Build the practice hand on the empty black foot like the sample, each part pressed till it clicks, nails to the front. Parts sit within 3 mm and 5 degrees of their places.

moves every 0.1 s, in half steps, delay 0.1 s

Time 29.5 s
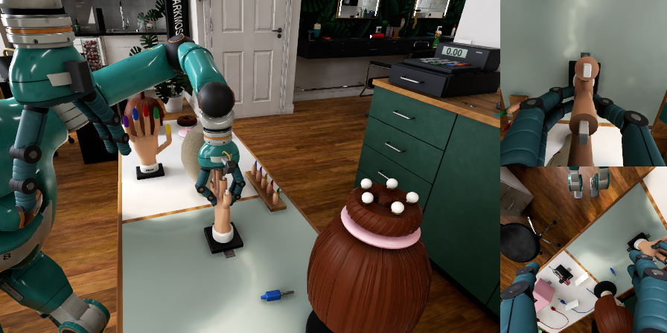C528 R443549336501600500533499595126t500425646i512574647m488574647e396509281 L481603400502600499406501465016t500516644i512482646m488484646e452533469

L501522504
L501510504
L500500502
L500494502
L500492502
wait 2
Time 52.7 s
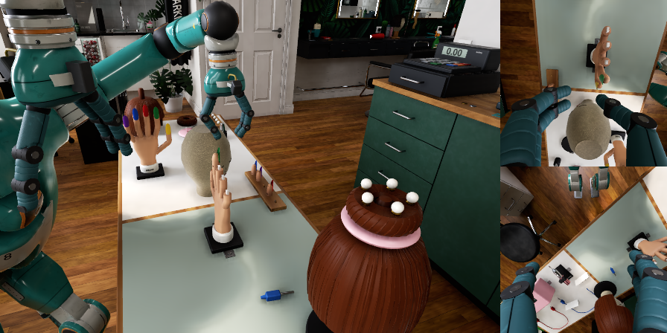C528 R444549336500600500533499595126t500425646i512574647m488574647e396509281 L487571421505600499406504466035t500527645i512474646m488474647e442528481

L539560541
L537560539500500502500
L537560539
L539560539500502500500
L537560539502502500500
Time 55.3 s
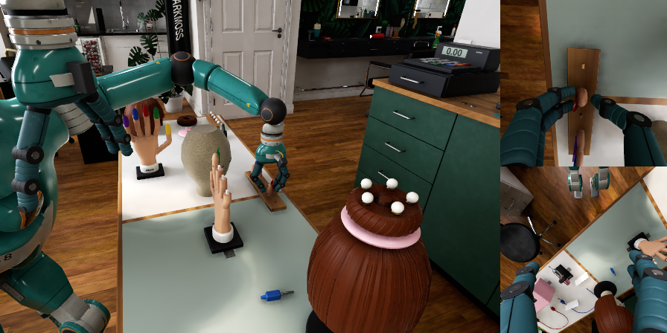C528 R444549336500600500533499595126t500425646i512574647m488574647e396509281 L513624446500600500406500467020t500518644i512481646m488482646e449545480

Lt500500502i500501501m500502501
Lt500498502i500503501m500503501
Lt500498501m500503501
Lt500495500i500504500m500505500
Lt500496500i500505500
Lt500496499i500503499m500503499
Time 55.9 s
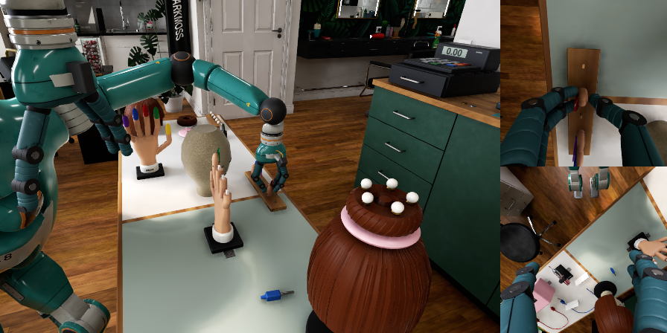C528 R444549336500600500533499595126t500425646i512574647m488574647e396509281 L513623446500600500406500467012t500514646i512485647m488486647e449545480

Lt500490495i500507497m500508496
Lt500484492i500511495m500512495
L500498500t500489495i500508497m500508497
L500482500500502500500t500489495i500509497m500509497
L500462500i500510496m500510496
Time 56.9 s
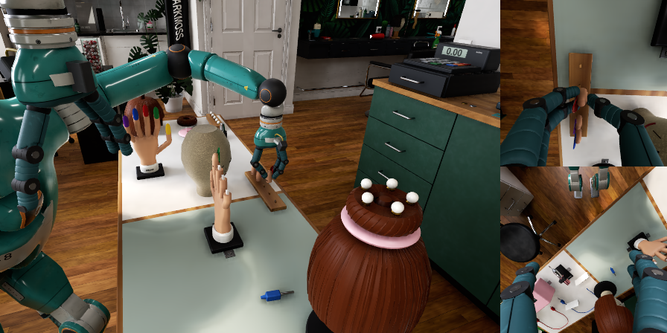C528 R444549336500600500533499595126t500425646i512574647m488574647e396509281 L510607441500600500405500468007t500512644i512486646m488488646e447538481

L468424434
L466424431
L466424431
L466424433
L464426433e506466468
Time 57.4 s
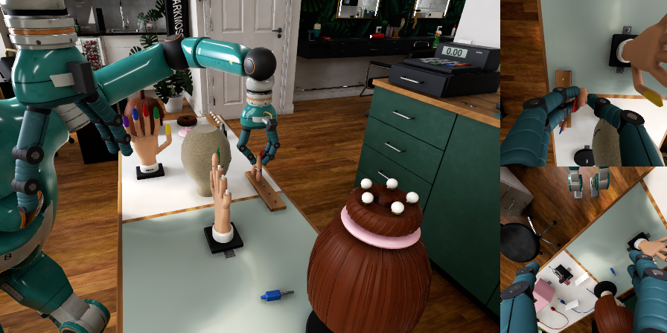C528 R444549336500600500533499595126t500425646i512574647m488574647e396509281 L501586423501600500405501468007t500512644i512486646m488488646e448531475

L458430434500498502500e504466468
L450434435e501470472
L438446444e496472481
L433458455
L443486469
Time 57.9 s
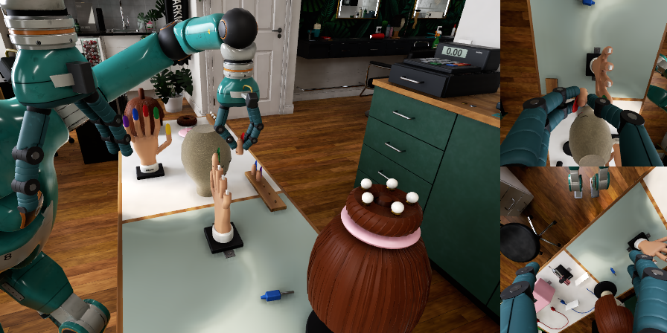C528 R444549336500600500533499595126t500425646i512574647m488574647e396509281 L487569407500600501406500467007t500512644i512486646m488488646e448523469

L460514481
L481534492
L494542499
L500530500
hold
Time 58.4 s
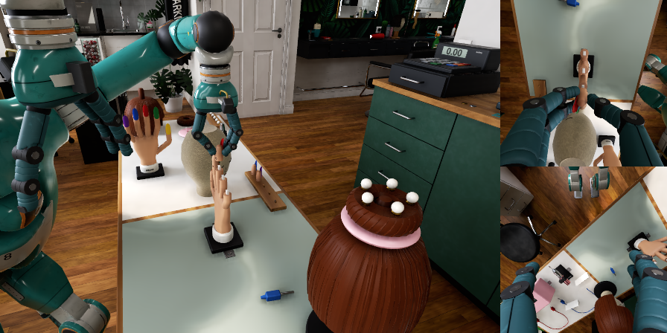C528 R444549336500600500533499595126t500425646i512574647m488574647e396509281 L480574403500600501406500467007t500512644i512486646m488488646e448525470

hold
hold
L500502500499514496500
L498502498499526492500
L498504498501518494500
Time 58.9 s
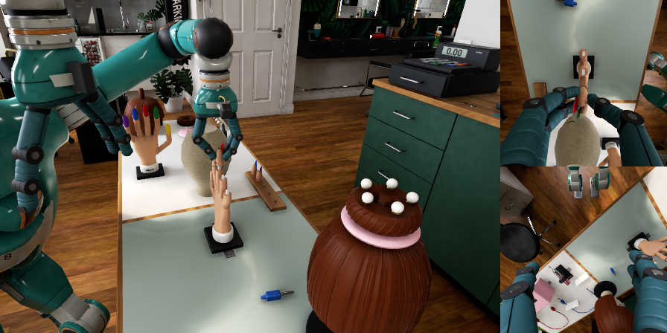C528 R444549336500600500533499595126t500425646i512574647m488574647e396509281 L480575403503600500402503478007t500512644i512486646m488488646e448525471

L498506498
L500512500
L500516500
L500518500
L500524500t500486494i500511496m500511496
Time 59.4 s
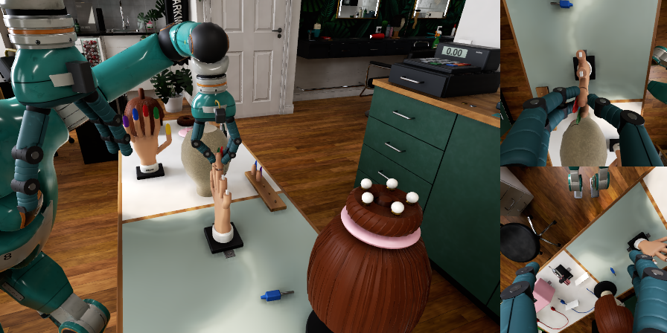C528 R443549336500600500533499595126t500425646i512574647m488574647e396509281 L479577402504600500402504479007t500512644i512487646m488488645e448526471

L502528502t500484492i500513495m500512495e500502502
L502530502t500483491i500514494m500513494
L502526500m500514494
L502526500
L502518500m500514495
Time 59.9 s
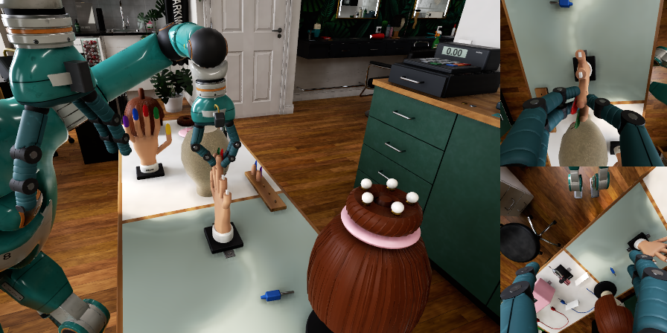C528 R443549336501600500533499595126t500425646i512574647m488574647e396509281 L479579403505600499402504479006t500511643i512487645m488488645e448526472

L502510500
L502510500
L502510500
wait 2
L502502500
L500496500t500487494i500510496m500511496
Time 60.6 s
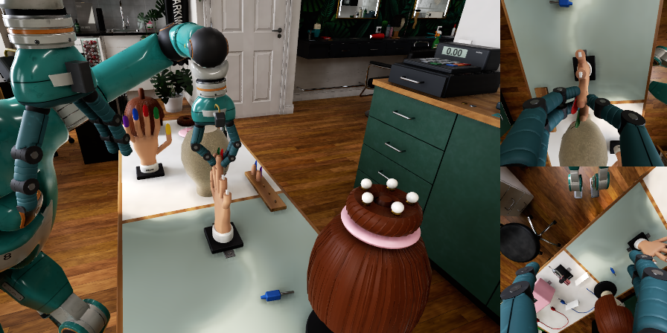C528 R443549336500600500533499595126t500425646i512574647m488574647e396509281 L479579403504600500402504479006t500511643i512487645m488488645e448526471

L500496500t500495498i500504499m500504499
Lt500501500i500499500m500499500
Lt500502500i500498500m500498500
Lt500502499i500498499m500497499
hold
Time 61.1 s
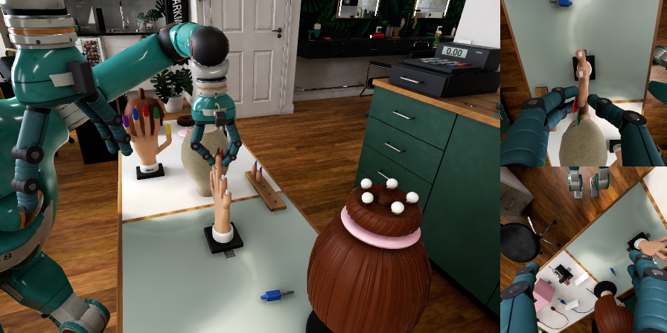C528 R444549336500600500533499595126t500425646i512574647m488574647e396509281 L480578403504600500402504479012t500514644i512484646m488486645e448526471

hold
hold
L500496500t500505501i500495501m500495501
L500478500t500510502i500491501m500491501
L500456500t500510502i500492501m500491501
L501444504t500507501m500494501
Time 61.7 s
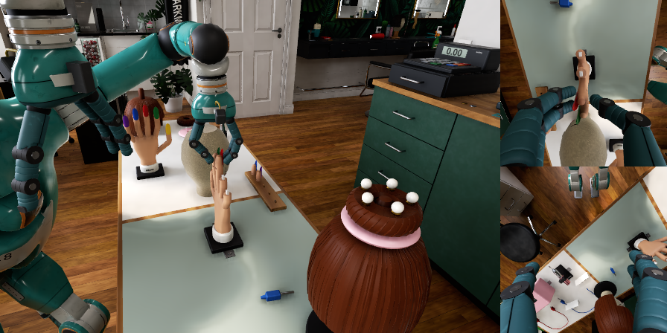C528 R444549336500600500533499595126t500425646i512574647m488574647e396509281 L480575403504600500402503479025t500521644i512478646m488479646e447525471

L504446513t500504501
L512466534i500498501
L521488557500498502500m500499500e482504530
L533508577500496502500t500501500i500499500e479514540
L541518588500496500500e478522544
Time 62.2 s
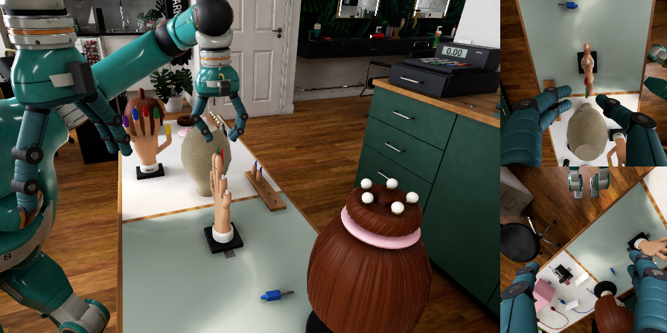C528 R444549336500600501533499595126t500425646i512574647m488574647e396509281 L483566412503600500403503478035t500527646i512474647m488475646e444525476

L545522592500496500500e481524542
L545520594500494500500
L543520594502494502500
L541522594502496502500
L539520594500496500500
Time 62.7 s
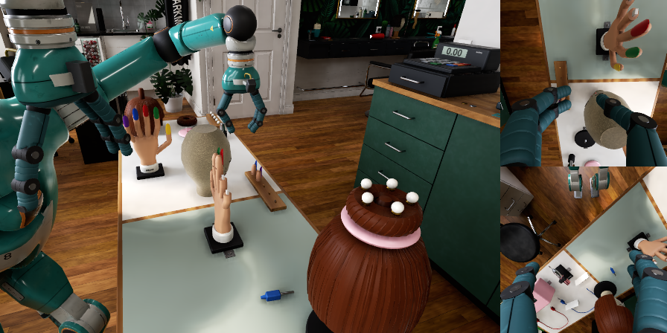C528 R444549336500600501533499595126t500425646i512574647m488574647e396509281 L495571437501600500404501473036t500527646i512474646m488474646e439531486

L534520597500496500500
L528524598502496500500
L520528597502496500500
L510538594500496500500
L501546589500496500500
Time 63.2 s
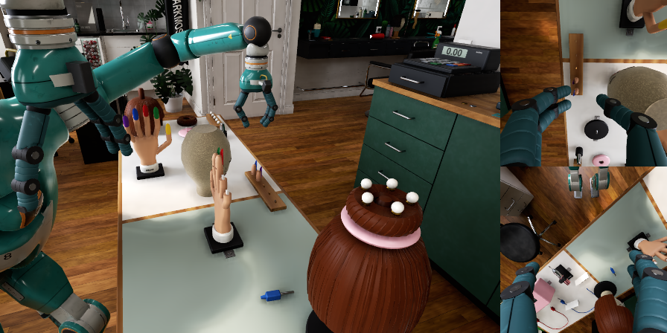C528 R444549336500600501533499595126t500425646i512574647m488574647e396509281 L503578463501600499405500470036t500527646i512474646m488474646e434536493

L497550574500496500500
L495552554
L497560528
L499570508
L500576500502500500500
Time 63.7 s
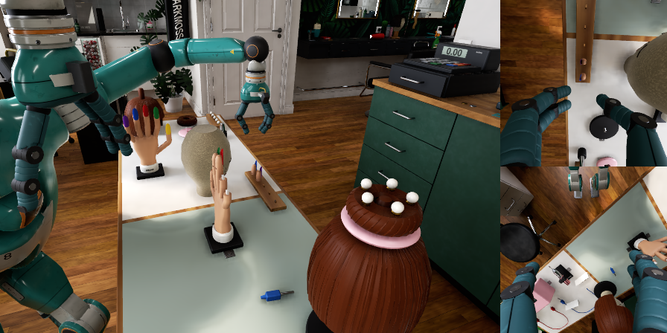C528 R444549336500600501533499595126t500425646i512574647m488574647e396509281 L502593478500600499405500468036t500527646i512474646m488474646e429540497

L500574498
L500566498
L500552500
L500528500
L500508500
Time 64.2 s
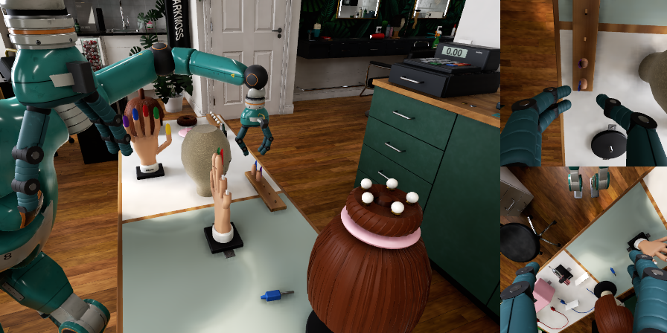C528 R444549336500600500533499595126t500425646i512574647m488574647e396509281 L502610478500600500405500468036t500527646i512474646m488474646e430542497

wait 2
L500500500
L500502500t500497500i500503500m500503500
L498516498t500495499
L498532498t500497500
L500540500t500496499i500503499m500502499
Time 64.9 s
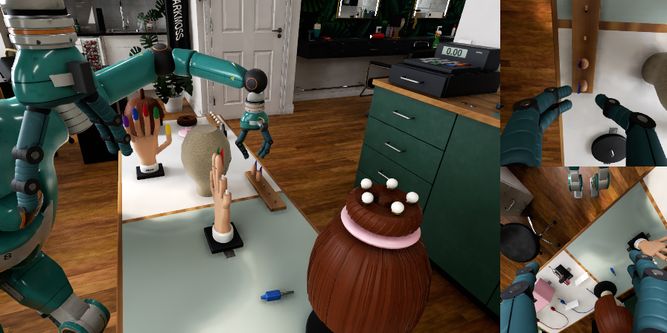C528 R444549336500600500533499595126t500425646i512574647m488574647e396509281 L502614477500600500405500468030t500524645i512476646m488477646e430542497

L500542500t500491497i500507498m500507498
L500540500t500498500i500501500m500501500
L500534500t500493498i500506499m500506499
L500518500t500501501i500499501m500499501
Lt500494498i500505499m500505499
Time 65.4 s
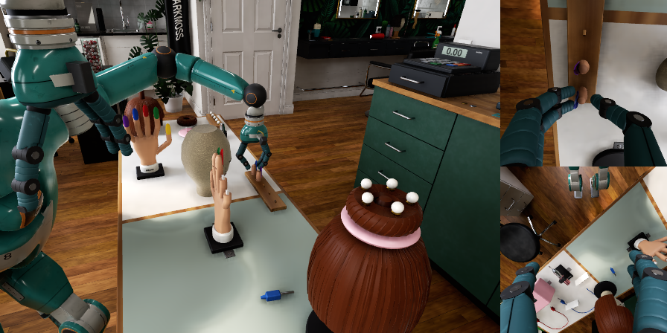C528 R444549336500600500533499595126t500425646i512574647m488574647e396509281 L502623477500600500405500468018t500517643i512482645m488482645e432544497

L500500500t500505502i500498501m500498501
Lt500500502i500502501m500501501
Lt500500502i500502501m500502501
Lt500497501i500504501
Lt500495500i500504500m500504500
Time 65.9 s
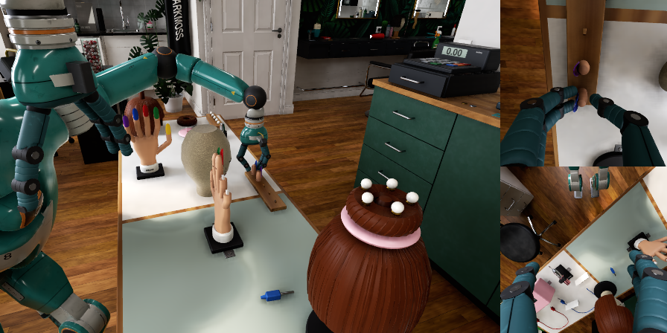C528 R444549336500600500533499595126t500425646i512574647m488574647e396509281 L502624477500600500405500468015t500516645i512484647m488484646e432544497

Li500505500m500504500
Lt500498499i500502499m500501500
Lt500491496i500507497m500506498
Lt500484492i500512495m500511495
L500496500t500481491i500515494m500515494
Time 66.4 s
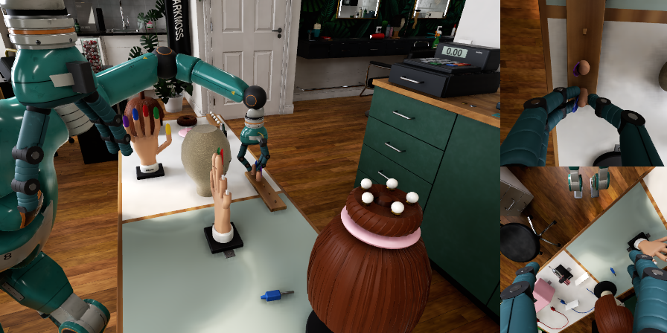C528 R444549336500600500533499595126t500425646i512574647m488574647e396509281 L502624477500600500405500468008t500512644i512487646m488486646e432544497

L500482500t500482491i500515494
L500464500t500482491i500515494m500515494
L498444500
L498426500
L500410500
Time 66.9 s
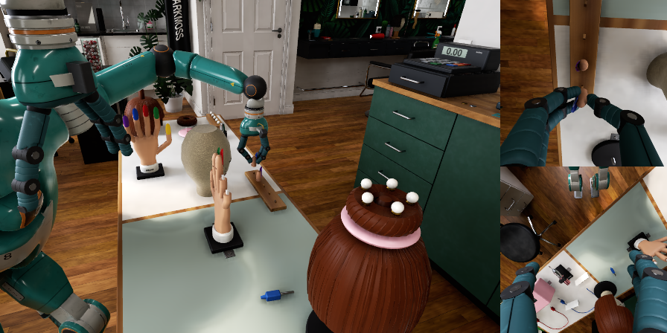C528 R444549336500600500533499595126t500425646i512574647m488574647e396509281 L502612477500600500405500468007t500512644i512488646m488487646e430542498

L500402500
L500402500
L500408496
L504426480
L509446459
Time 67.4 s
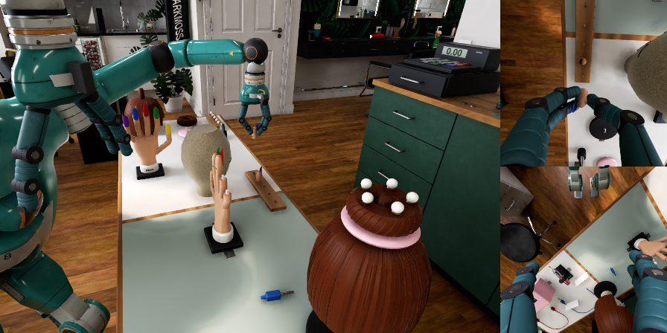C528 R444549336500600500533499595126t500425646i512574647m488574647e396509281 L502587476500600500405500468007t500512644i512488646m488487646e430539497

L513462431e528486473
L513470409e534484466
L508470400e537484462
L503472398e535482460
L498472399
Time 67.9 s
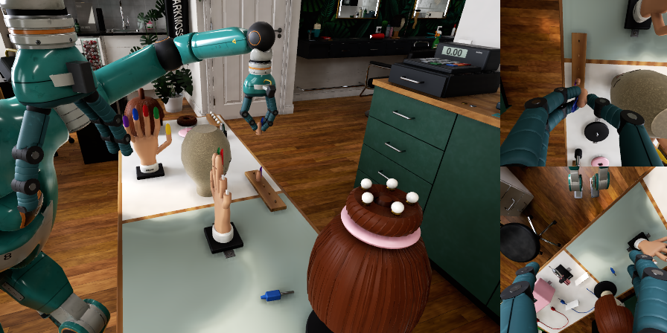C528 R444549336500600500533499595126t500425646i512574647m488574647e396509281 L504577452500600500405500468007t500512644i512488646m488487646e439535487

L493472398
L484472399498498500500
L478472401
L472470404
L467472405e520476456
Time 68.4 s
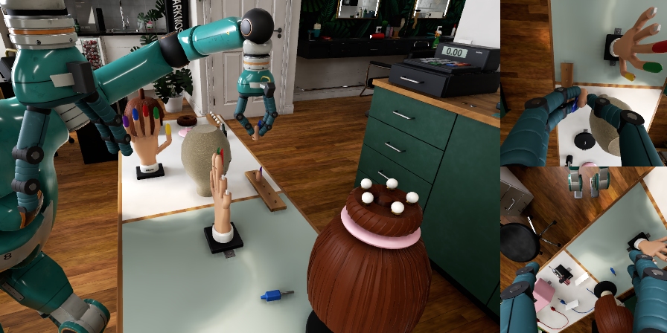C528 R444549336500600500533500595126t500425646i512574647m488574647e396509281 L499570425501600500406501467007t500512644i512488646m488487646e447531476

L463472407e518476456
L457472408e516476456
L450474413
L448478419
L456492436
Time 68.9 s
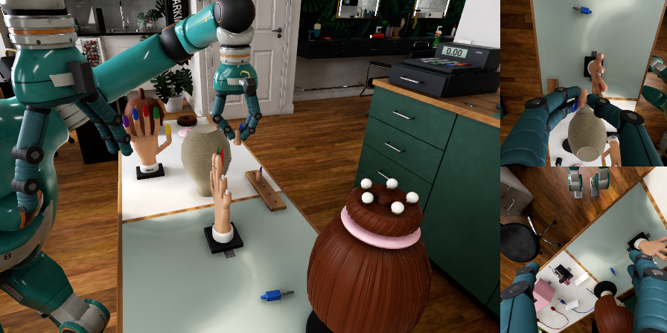C528 R444549336500600500533499595126t500425646i512574647m488574647e396509281 L487563401501600500406501467007t500512644i512488646m488487646e451525464

L467512456
L483538478
L495556493
L502558500e503514508
L502550500
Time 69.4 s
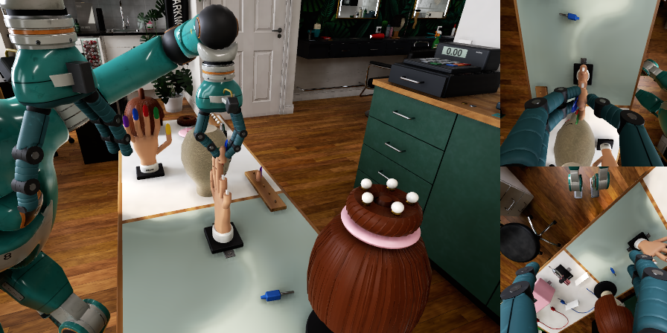C528 R444549336500600500533499595126t500425646i512574647m488574647e396509281 L483573395501600500406500467007t500512644i512488646m488487646e453527463

L500528500
hold
hold
L498504500504494497500
L496508500509490493500t500483492m500516493
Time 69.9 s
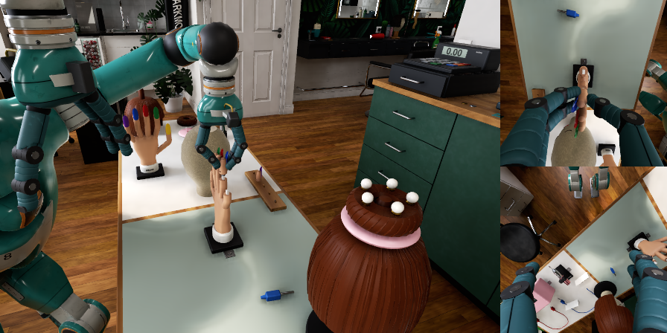C528 R444549336500600500533499595126t500425646i512574647m488574647e396509281 L482577395502600502407503464007t500512644i512488646m488487646e453528464

L496508498507494493500
L500506498
L500510500
L500516502
L500520500
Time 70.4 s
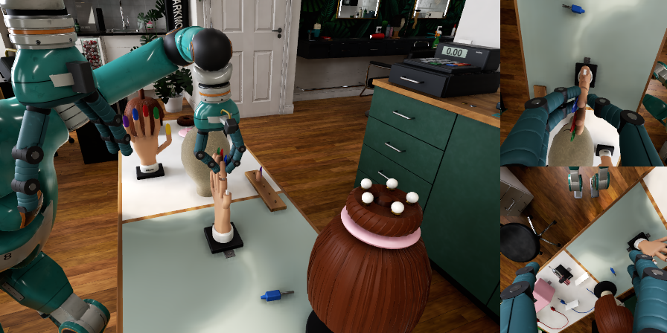C528 R444549336500600500533499595126t500425646i512574647m488574647e396509281 L482579395505600504407506463007t500512644i512488646m488487646e453528463

L500524500
L500530502
L502532502
L500528502t500482491m500514495
hold
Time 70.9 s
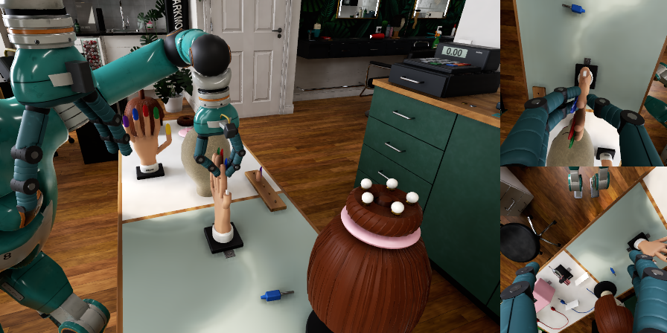C528 R443549336500600500533499595126t500425646i512574647m488574647e396509281 L482581395506600503408507463006t500511643i512488646m488487645e454529464

L502520502
L502512502
hold
L502512502
hold
hold
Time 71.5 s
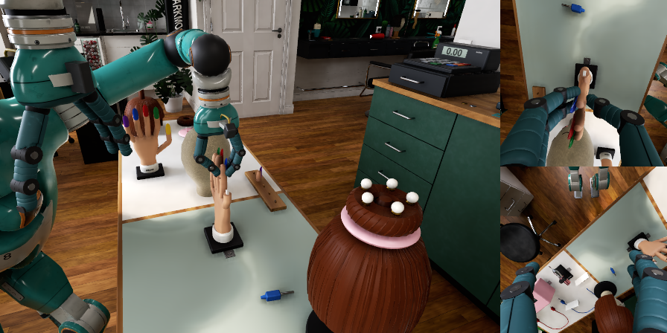C528 R443549336500600501533499595126t500425646i512574647m488574647e396509281 L482581395505600503407506463006t500511643i512488646m488487646e454529463

L500504500
L500496500t500487494i500511496m500511496
Lt500495498i500504499m500504499
Lt500501500i500499500m500499500
Lt500502500i500498500m500498500
Lt500503499i500497499m500497499
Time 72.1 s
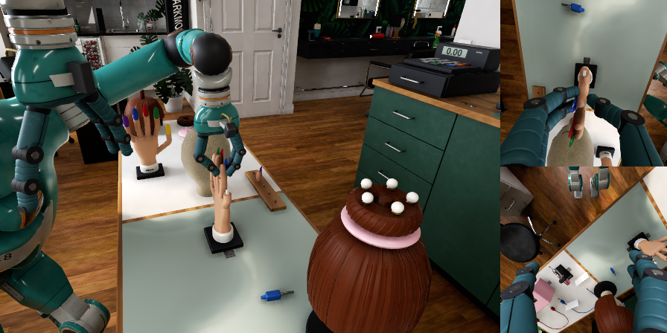C528 R444549336500600500533499595126t500425646i512574647m488574647e396509281 L482580395505600504407506463011t500513644i512485646m488484646e454529463

hold
Li500498500
Lt500501500
L500496500t500505501i500495501m500496501
L500478500t500510502i500492501m500492501
L500456500t500510502i500492501
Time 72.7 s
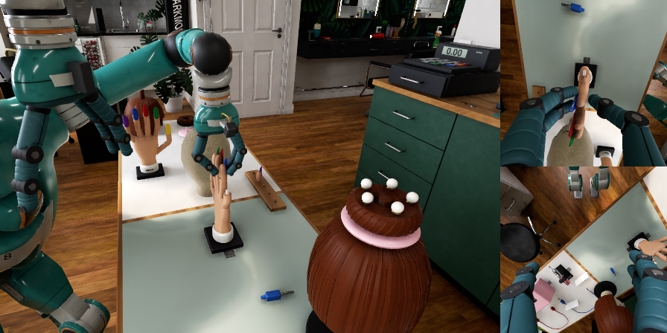C528 R444549336500600500533499595126t500425646i512574647m488574647e396509281 L482579395505600504407506463019t500518644i512481646m488481646e453528463

L500440504t500507501e491476495
L503436510i500497500e488474499
L510450533500500502500t500502500m500499500e486486514
L519468559
L526488582500502502500
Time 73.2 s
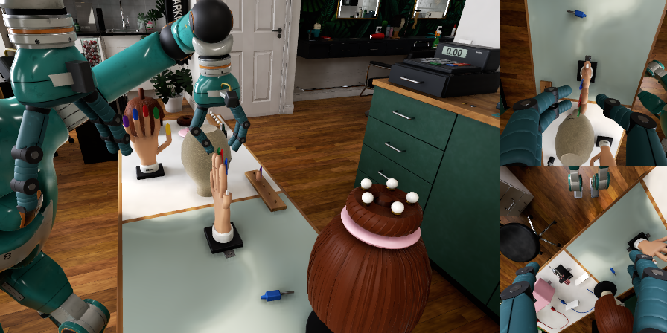C528 R444549336500600501533499595126t500425646i512574647m488574647e396509281 L484565402504600504407505463035t500527645i512474647m488475647e450524466

L531504593
L532516597498502502500
L530522596498502502500
L531524595500502502500e472520549
L531524595500502502500e473514541
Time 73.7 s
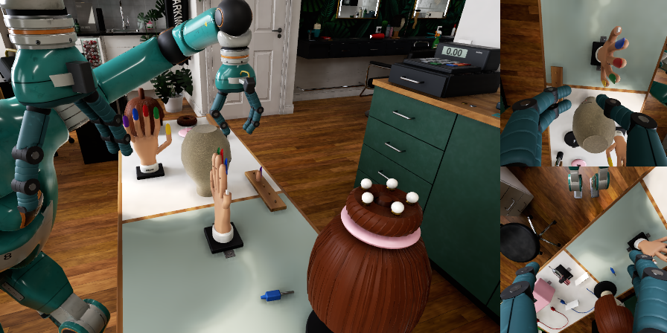C528 R444549336500600501533499595126t500425646i512574647m488574647e396509281 L492568425502600502407503464035t500527645i512474647m488474647e443530481

L531522595
L531522595500502500500
L531524595500502502500
L529526594500502502500
L527536590500502500500
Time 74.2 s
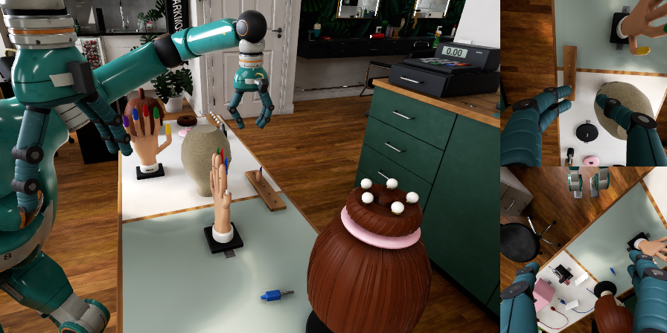C528 R444549336500600501533499595126t500425646i512574647m488574647e396509281 L500574451500600501406500466035t500527645i512474647m488474647e438535489

L526546580500502500500
L519560559
L510570535
L504574517
L501574504
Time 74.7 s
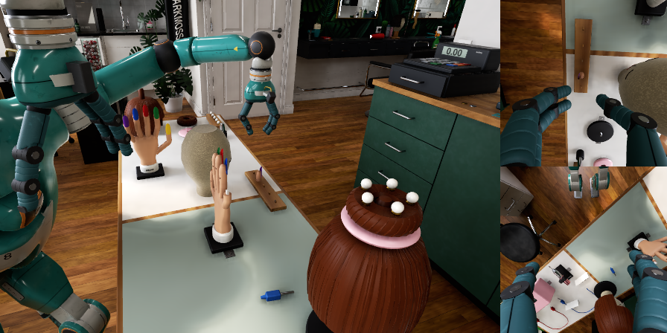C528 R444549336500600501533499595126t500425646i512574647m488574647e396509281 L505589467500600500406500467035t500527645i512474647m488474647e435539493

L500576498
L500574498
L500564500e502506500
L500550500e502500498
L500526500
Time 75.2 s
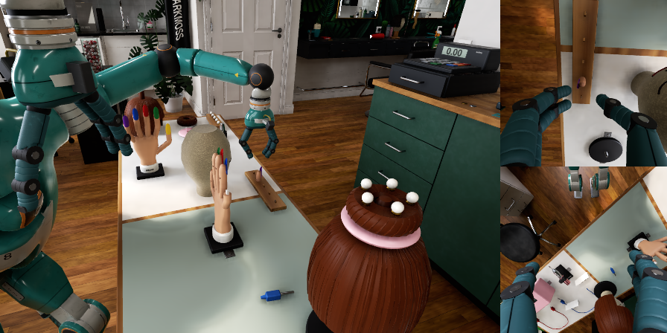C528 R444549336500600500533499595126t500425646i512574647m488574647e396509281 L505609467500600500406500467035t500527645i512474647m488474647e436542493

L500508500
hold
L500500500
L500502500t500497500i500503500m500503500
L500516500t500495499i500504499m500504499
L502532498500502500500t500497500i500503500m500503500
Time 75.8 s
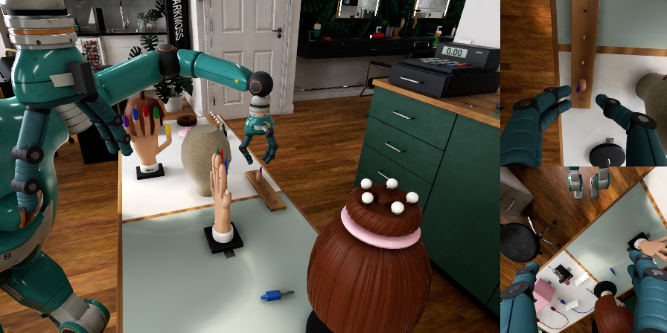C528 R444549336500600500533499595126t500425646i512574647m488574647e396509281 L505612467500600500406500467031t500525645i512476647m488476646e436542493

L502542498t500497499i500503499m500503499
L500542500t500491497i500507498m500507498
L500538500t500499500i500502500m500501500
L500534500t500493498i500506499m500506499
L500520500t500501501i500500501m500500501
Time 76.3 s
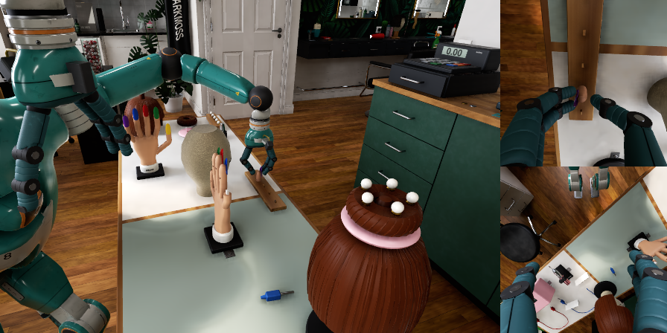C528 R444549336500600500533499595126t500425646i512574647m488574647e396509281 L505623467500600500405500468020t500519644i512481646m488481645e438544492

Lt500493499i500505499m500505499
Lt500505502i500497501m500497501
Lt500501502i500502501m500501501
Lt500499502i500502501m500502501
Li500504501
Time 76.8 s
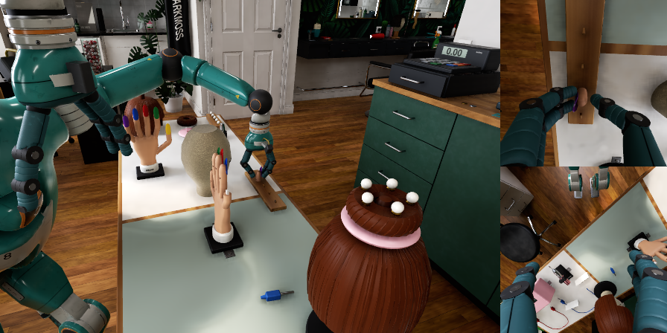C528 R444549336500600500533499595126t500425646i512574647m488574647e396509281 L505624467500600500405500468015t500517646i512484647m488484646e438544492

Lt500495500i500505500m500504500
Lt500499500i500501500m500501500
Lt500493498i500505498m500505499
Lt500486493i500511495m500510496
Lt500480490i500516493m500515494
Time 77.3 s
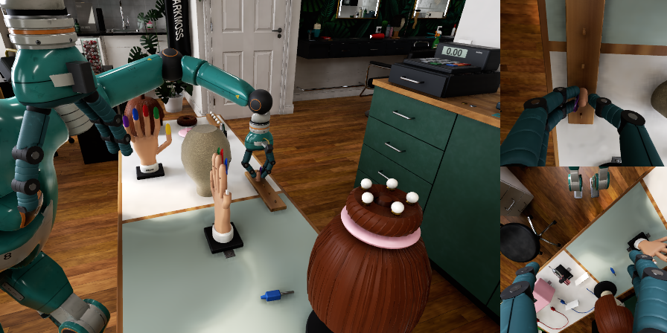C528 R444549336500600500533499595126t500425646i512574647m488574647e396509281 L505623467500600500405500468009t500513645i512487646m488487646e438544492

L500498500t500483491i500514494m500514494
L500482500t500482492i500515494m500515494
L500462500t500482491
L500444500i500516493
L500428500
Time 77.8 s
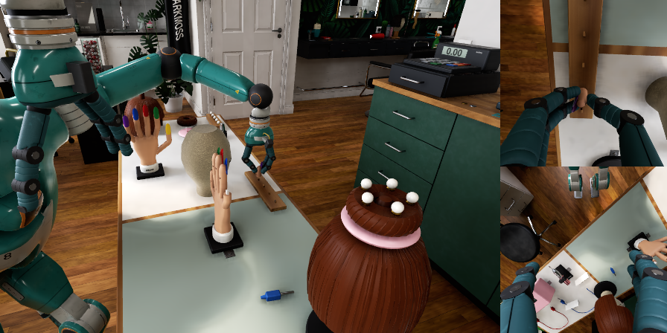C528 R444549336500600500533499595126t500425646i512574647m488574647e396509281 L505616467500600500405500468007t500512644i512488646m488487646e436543493

L500412500
L500402500
L500398500
L499400496t500483492i500515494
L495412479
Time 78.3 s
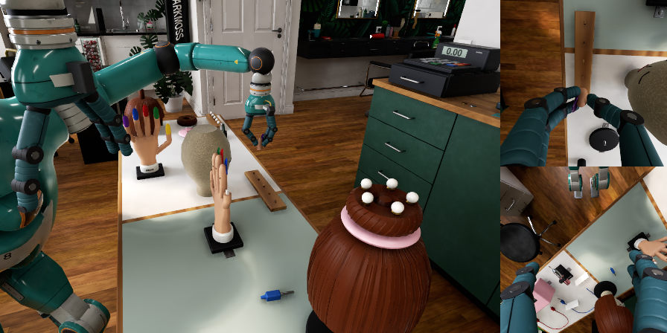C528 R444549336500600500533499595126t500425646i512574647m488574647e396509281 L505590467500600500405500468007t500512644i512488646m488487646e435539493

L491428459e510478483
L490446432
L489460412
L488472402
L489476398
